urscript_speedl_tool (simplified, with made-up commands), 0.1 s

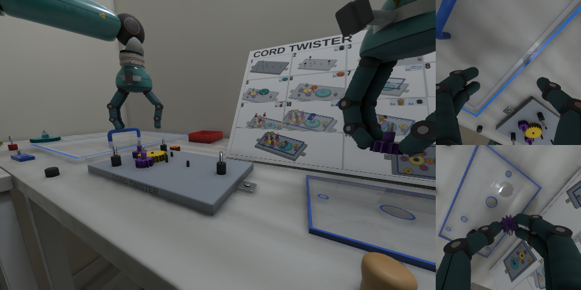R 196 29 174, 0 100 0, -15 0 99, 18, tips 0 -18 145, 12 18 146, -12 17 146. L -227 32 449, 0 100 0, 99 0 15, 84, tips 0 51 146, 12 -50 147, -12 -50 147. Base. Head 28 12. Camera 103, 0 21 98, 100 0 0

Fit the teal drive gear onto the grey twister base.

right: speedl(in_tool([0.000, 0.000, 0.000, 0.00, 0.00, 0.00]), a=5)
right: rq_move(248)
right: set_thumb([0.000, 0.000, 0.000])
right: set_index([0.000, 0.000, 0.000])
right: set_middle([0.000, 0.000, 0.000])
left: speedl(in_tool([0.000, 0.000, 0.000, 0.00, 0.00, 0.00]), a=5)
left: rq_move(84)
left: set_thumb([0.000, 0.000, 0.000])
left: set_index([0.000, 0.000, 0.000])
left: set_middle([0.000, 0.000, 0.000])
set_base([-0.019, 0.028, 0.00])
set_head([0.00, 0.00])
